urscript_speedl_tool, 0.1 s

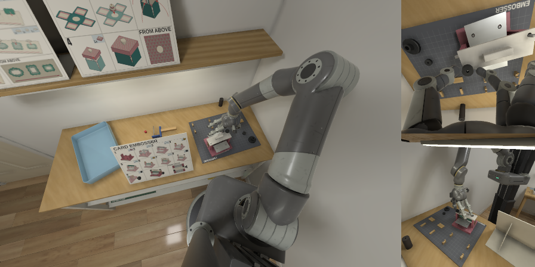R 182 836 496, 0 100 0, -100 0 -7, 37, tips 0 -32 176, 30 125 157, 0 29 178, -30 124 157. Base. Head 20 61. Camera 978, 0 87 49, 100 0 0

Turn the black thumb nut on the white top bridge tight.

speedl(in_tool([0.000, 0.000, 0.000, 0.00, 0.00, 0.00]), a=5)
rq_move(194)
set_thumb([0.000, 0.011, -0.001])
set_index([0.000, 0.000, 0.000])
set_middle([0.000, 0.000, 0.000])
set_ring([0.000, 0.000, 0.000])
set_base([0.000, 0.000, 0.00])
set_head([0.00, 0.00])
